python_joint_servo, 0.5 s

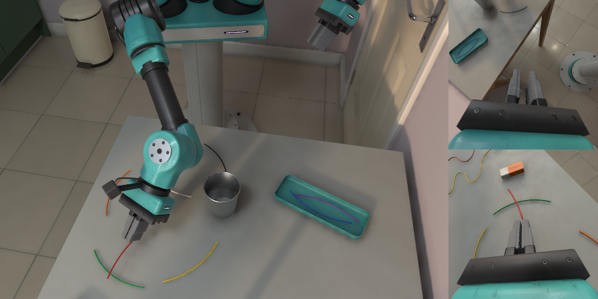R joints -8 82 40 -79 49 -85, 964 -169 50, 58 -47 -66, -66 -75 -4, 2. L joints 7 20 109 30 36 64, 562 284 211, 34 -55 -76, -94 -21 -27, 13. Camera 1354 -2 768, -64 4 -77, 7 100 -1
right.servo_j([-0.146, 1.429, 0.697, -1.383, 0.863, -1.480])
right.gripper.move(0.002)
left.servo_j([0.117, 0.347, 1.904, 0.525, 0.635, 1.126])
left.gripper.move(0.013)

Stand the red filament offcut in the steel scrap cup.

right.servo_j([-0.202, 1.346, 0.734, -1.076, 0.838, -1.403])
right.gripper.move(0.000)
